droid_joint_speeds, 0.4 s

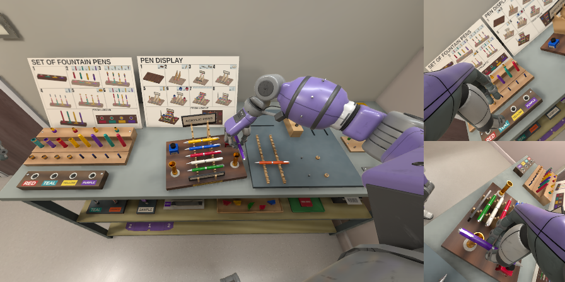R joints 54 57 -49 95 87 -73 -54, 424 -256 118, -3 -18 -98, 17 97 -18, 8, tips 15 35 125, 24 58 125, 7 58 125, -10 42 58. L joints 96 80 -84 98 98 -53 -15, 472 366 267, 0 0 -100, -86 50 0, 28, tips 15 -25 124, 24 -68 125, 6 -68 125, -10 -40 66. Torso joints 519. Base. Head -21 50. Camera 99 -28 590, 60 -23 -77, -36 -93 0

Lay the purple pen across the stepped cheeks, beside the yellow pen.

[0.63, -0.86, -0.34, -0.85, 0.03, -0.98, -1.77, 1.00, 0.000, 0.000, 0.000, 0.000, 0.000, 0.000, 0.000, 0.000, 0.000, 0.000, 0.000, 0.000, 0.00, 0.00, 0.00, 0.00, 0.00, 0.00, 0.00, 0.71, 0.000, 0.000, 0.000, 0.000, 0.000, 0.000, 0.000, 0.000, 0.000, 0.000, 0.000, 0.000, 0.000, 0.000, 0.000, 0.000, 0.00, 0.00]
